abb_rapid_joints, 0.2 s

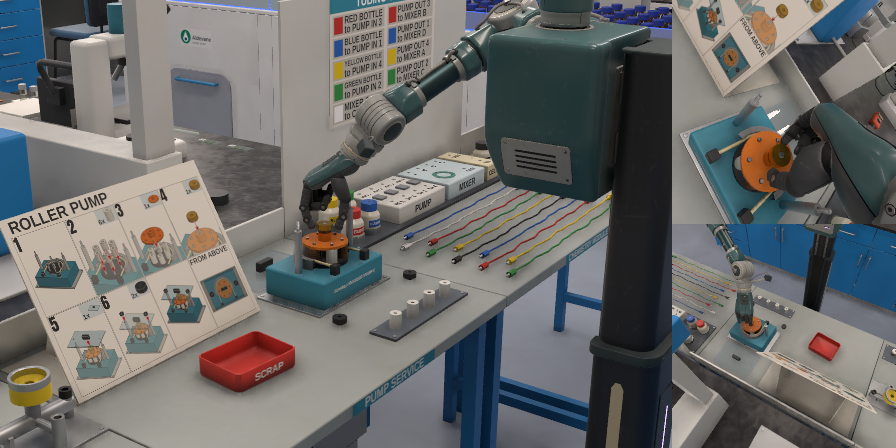R joints 93 45 -120 106 50 -35 55, 544 -94 136, -1 -1 -100, 87 50 -2, 22, tips 15 21 125, 15 72 125, 6 43 74, -10 40 66, -22 39 59. Torso joints 784. Base. Camera -528 1342 768, 56 -76 -33, -81 -59 0
MoveAbsJ [92.7,45.2,-120.3,106.4,50.0,-35.5,55.2], vmax, fine, tool0;
g_MoveTo 21.7;
Set_thumb [14.9,21.2,124.5];
Set_index [14.8,72.4,125.1];
Set_middle [6.4,43.5,73.8];
Set_ring [-9.8,40.1,65.8];
Set_little [-21.6,39.0,59.2];
Set_torso [783.6];
Set_base [0.0,0.0,0.0];

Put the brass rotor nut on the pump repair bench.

MoveAbsJ [86.0,42.8,-112.4,109.5,38.5,-57.1,82.7], vmax, fine, tool0;
g_MoveTo 21.5;
Set_thumb [14.8,21.4,124.5];
Set_index [14.7,71.4,125.0];
Set_middle [6.3,43.7,74.1];
Set_ring [-9.9,40.3,64.9];
Set_little [-21.3,39.1,58.7];
Set_torso [785.1];
Set_base [0.0,0.1,0.0];
